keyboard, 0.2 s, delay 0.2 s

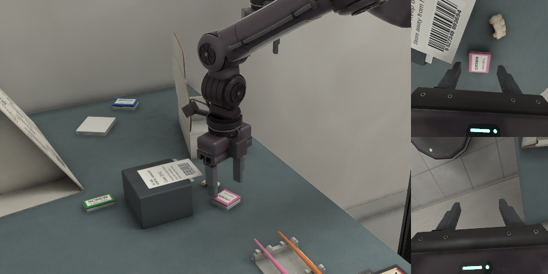R 146 458 1452, 0 100 1, -98 0 -18, 70. L 23 567 915, 0 100 0, 70 -1 72, 66. Base. Camera 614, -1 45 89, 100 3 0

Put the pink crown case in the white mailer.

L> f9 x7
